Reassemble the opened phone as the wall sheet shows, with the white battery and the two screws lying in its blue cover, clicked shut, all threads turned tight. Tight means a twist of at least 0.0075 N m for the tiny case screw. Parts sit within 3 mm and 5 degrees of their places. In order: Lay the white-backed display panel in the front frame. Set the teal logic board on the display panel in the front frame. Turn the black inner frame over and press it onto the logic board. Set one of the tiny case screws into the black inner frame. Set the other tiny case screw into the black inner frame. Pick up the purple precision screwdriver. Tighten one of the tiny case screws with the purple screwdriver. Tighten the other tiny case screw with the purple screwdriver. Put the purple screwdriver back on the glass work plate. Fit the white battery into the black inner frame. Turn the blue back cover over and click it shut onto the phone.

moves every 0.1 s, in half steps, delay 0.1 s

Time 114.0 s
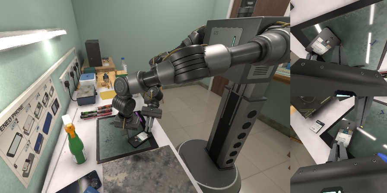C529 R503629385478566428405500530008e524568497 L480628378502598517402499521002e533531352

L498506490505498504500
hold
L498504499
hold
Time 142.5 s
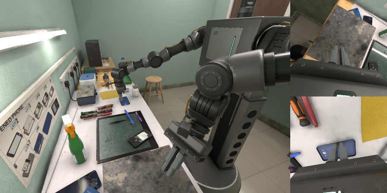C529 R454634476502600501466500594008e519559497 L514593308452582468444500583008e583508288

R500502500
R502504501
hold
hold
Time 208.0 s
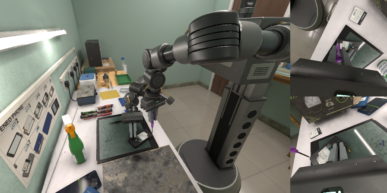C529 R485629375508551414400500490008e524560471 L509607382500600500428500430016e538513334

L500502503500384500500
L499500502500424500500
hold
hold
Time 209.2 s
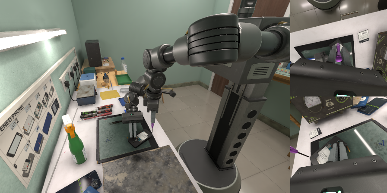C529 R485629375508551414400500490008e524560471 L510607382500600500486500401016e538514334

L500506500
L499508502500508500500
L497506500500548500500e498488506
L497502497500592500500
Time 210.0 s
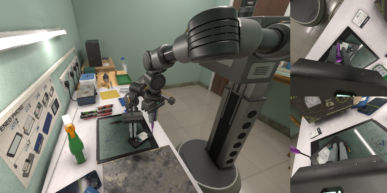C529 R485629375508551415400500490008e525559471 L510608381500600500422500438016e537511335

L494502500500622500500
L494502500500622500500e496476520
L495502503500622500500
L496502505499622502500
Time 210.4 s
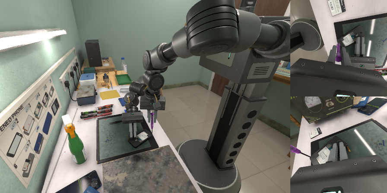C529 R485629375508551415400500490008e525559471 L509608382500600500402500520016e537506338

L498502506500620500500e497492513
L499502504500622500500
L499502504502620501500e500500500
L499502504502622501500
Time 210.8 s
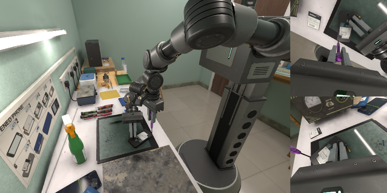C529 R485629375508551414400500490008e525559471 L508608383500600499452501588016e536502342

L502502504500622500500e500506497
L503502503500622500500
L503502503501622498500e500508497
L504502501501614498500
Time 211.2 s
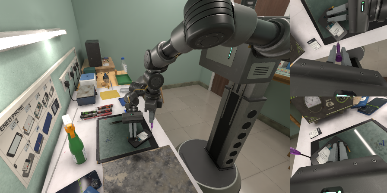C529 R485629375508551415400500490008e524559471 L509608384499600500536501593016e536502342

L503502500500572500500
L500502500500528500500
hold
hold
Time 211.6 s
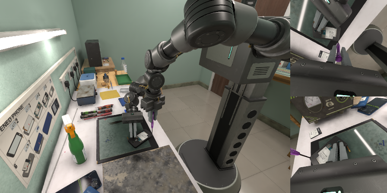C529 R485629375508551415400500490008e524559471 L509608384500600500579500561016e536502342

L498498499500500500500
L498492499500492500500
L498492499500452500500
L496496499500408500500
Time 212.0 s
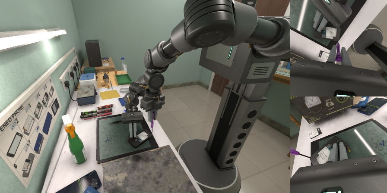C529 R485629375508551414400500490008e524559471 L509608384500600500578500562016e536501342

L494498498500382500500
L495498496500378500500
L497498497500380500500
L497500497500378500500e502520489
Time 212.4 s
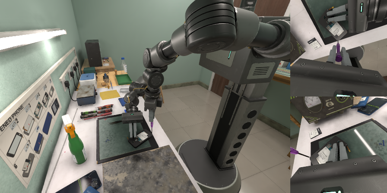C529 R485629375508551414400500490008e524559471 L508607383500600500526500597016e537506339

L498500496500380500500
L500500494500380500500
L500500494500380500500
L501502496500378500500
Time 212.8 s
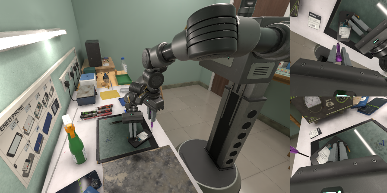C529 R485629375508551414400500490008e524559471 L508607382500600500434500575016e537511336

L503500497500380500500e501504498
L503500497500378500500e500494503
L504498498500380500500e500492503
L504502498501378498500e501498498
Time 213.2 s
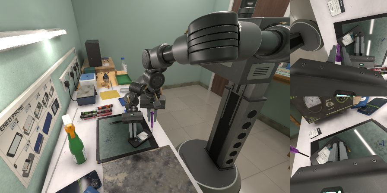C529 R485629375508551415400500490008e524560471 L509607382499600500400499498016e538513335

L504502498501378498500
L504500498500378500500e501498496
L503500503500378500500e499496504
L499498504500388500500
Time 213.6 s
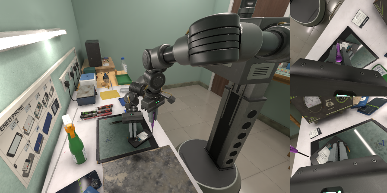C529 R485629375508551415400500490008e524559471 L510607381500600500438500422016e538513334

L500502503500426500500
hold
hold
hold
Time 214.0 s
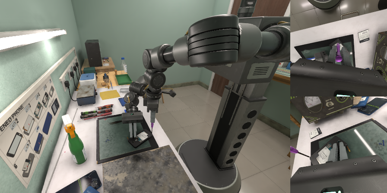C529 R485629375508551414400500490008e524559471 L510607382500600500487500401016e538514334

hold
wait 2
L501502498
L503504500
L503504500
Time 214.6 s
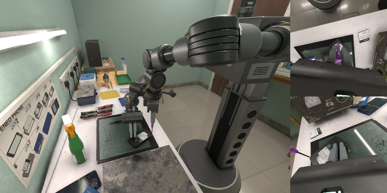C529 R485629375508551414400500490008e524559471 L510607382500600500486500401016e538514334

L500504500
L498506499
L498508499501506498500
L498506499501542498500
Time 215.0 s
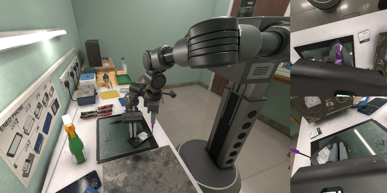C529 R485629375508551414400500490008e524559471 L510608382500600500486500401016e538515334

L497502497500582500500e498484509
L496502499500604500500
L496502499500608500500
L496502499500610500500e497478513
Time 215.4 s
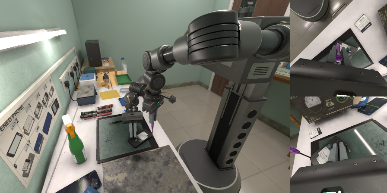C529 R485629375508551415400500490008e524559471 L510608382500600500434500425016e538513335

L496502499500610500500
L494502500500610500500
L495502503500610500500e496478517
L495502503500610500500
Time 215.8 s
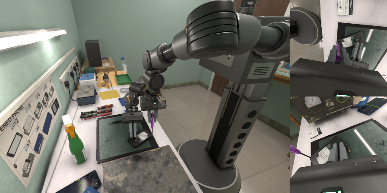C529 R485629375508551415400500490008e524559471 L509608382501600500400501493016e537508337

L496502502500610500500
L497502503502610501500
L497502503502600501500e498480514
L499502502500566500500
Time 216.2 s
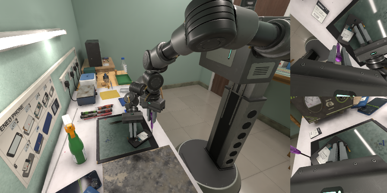C529 R485629375508551415400500490008e524559471 L508608382500600500425500566016e536504340

L499502502500528500500
hold
hold
L498498499
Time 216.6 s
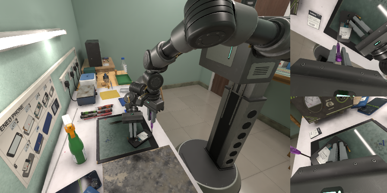C529 R485629375508551414400500490008e524559471 L508608383500600500440500580016e536502342

L498492499500492500500
L500492497500456500500
L503496497500416500500
L503498497500396500500e503516484
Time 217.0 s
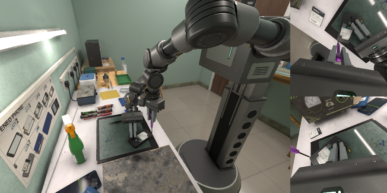C529 R485629375508551414400500490008e524559471 L508607382500600500425500566016e537502341

L501496496500392500500
L500498497500390500500
L501500498500390500500e502518489
L503500497500390500500
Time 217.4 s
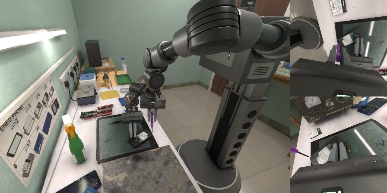C529 R485629375508551414400500490008e524559471 L509607382500600500400500493016e537506337

L506500500500392500500
L506502500500392500500
L502500501501392498500e502520491
L502500501501392498500
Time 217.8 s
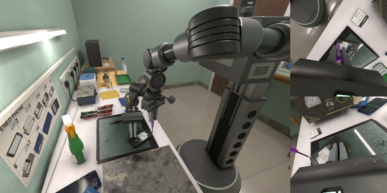C529 R485629375508551415400500490008e525559471 L510607381500600500434500425016e538511335

L500500503500398500500
L499502502500434500500
L499500502500474500500
L500500500
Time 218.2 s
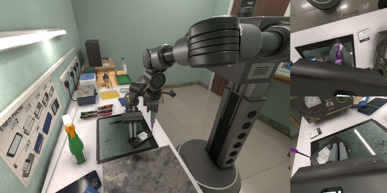C529 R485629375508551414400500490008e524559471 L510607382500600500486500401016e538514334

hold
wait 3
L500502500
L503504500e500496500
L503506500
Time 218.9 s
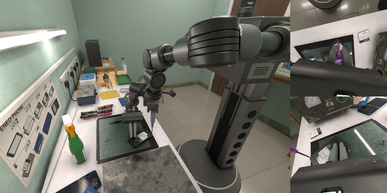C529 R485629375508551414400500490008e524559471 L510607382500600500487500401016e538515334

L500504500
L498506499
L498508499500508500500
L498508499500544500500
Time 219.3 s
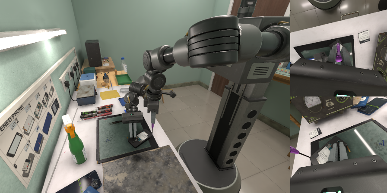C529 R485629375508551414400500490008e524559471 L510608382500600500486500401016e538514334

L497504497500584500500
L496504499500604500500e498482509
L496504499498610499500
L496504499498610499500e495476515
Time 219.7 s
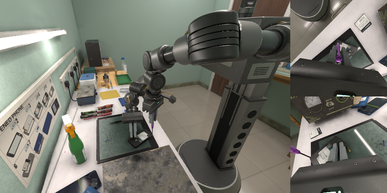C529 R485629375508551415400500490008e524560471 L510608382500600500434500425016e538513334

L496504499500610500500
L496504499500610500500
L494504500500610500500e496480517
L494504500500610500500
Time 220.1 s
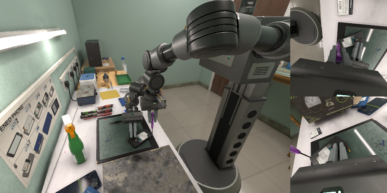C529 R485629375508551415400500490008e524559471 L509608382500600500400500494016e537508337

L495504503499608502500
L496504505500608503500e497478519
L497504503502602501500
L500504500500566500500
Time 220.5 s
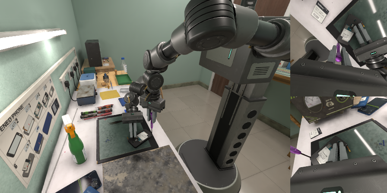C529 R485629375508551415400500490008e524559471 L508608382500600500424500565016e536503341

L498504499500528500500
hold
hold
L500498500
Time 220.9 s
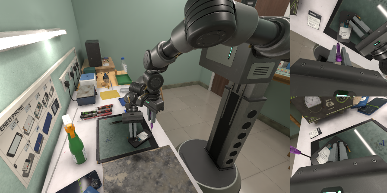C529 R485629375508551415400500490008e524559471 L508608383500600500440500580016e536502342

L500492500500492500500
L500492497500456500500
L501496496500416500500
L501498496500394500500e502518486
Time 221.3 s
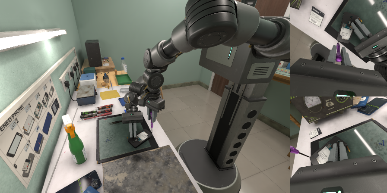C529 R485629375508551414400500490008e524559471 L508607382500600500431500572016e537502341

L501498496500390500500
L501498498500392500500
L503500500501392498500e502518489
L503500497501390498500
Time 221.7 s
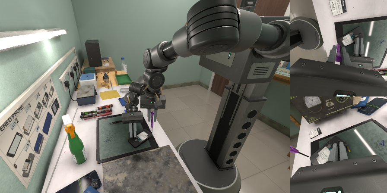C529 R485629375508551415400500490008e524559471 L509607382499600500400499494016e537506337

L504500498500390500500
L506500500498390499500
L502500501500392500500e501514496
L502502501500390500500
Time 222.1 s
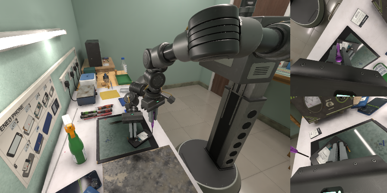C529 R485629375508551415400500490008e525559471 L510607382500600500434500425016e538510335

L500500503500400500500
L499500502500436500500
L498500499500474500500
hold
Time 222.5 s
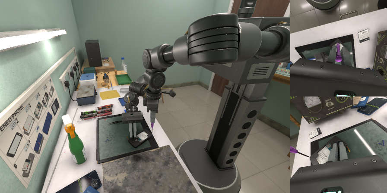C529 R485629375508551415400500490008e524560471 L510607382500600500486500401016e538513334

L500500500
hold
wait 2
R505494510501502498500 L488492495500496500500
R509482523501504498500 L476484488500492500500
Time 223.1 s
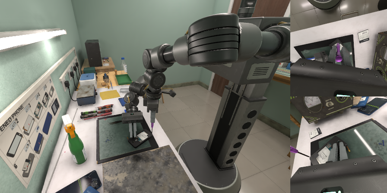C529 R485629375508551415400500490008e524560471 L510607382500600500487500401016e538514334

R518478547503510500500 L463484481500486500500
R530484569503516500500 L457488479500482500500
R537486580504522498500e477480621 L455492479500482500500
R541488578504526498500e488484611 L455494479500482500500
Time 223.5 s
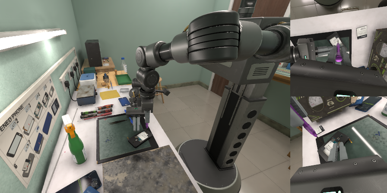C529 R490625386501553415400500499008e518556489 L502604378500600500497500400016e538512334

R546488572505532497500 L452498479500480500500
R547492562507540498500 L451500484500478500500
R544494535508548497500 L450502488499478502500
R539500504510552498500 L450506491499478502500
